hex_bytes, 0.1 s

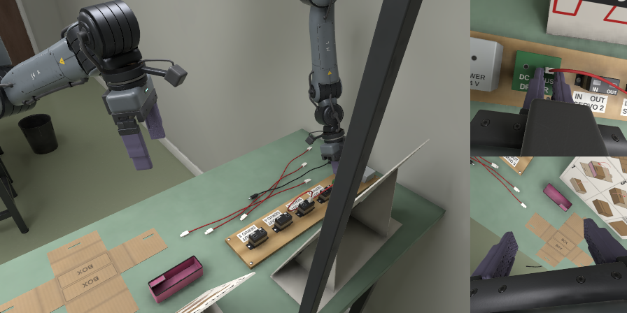R -150 337 480, 16 99 -5, -3 -5 -100, 94. L 359 654 781, 30 88 -38, -79 0 -61, 16. Base. Camera 708, 1 60 80, 100 -2 0

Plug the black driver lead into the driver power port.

8008008008008008000007FD7FD7C88137C984BD50800800800
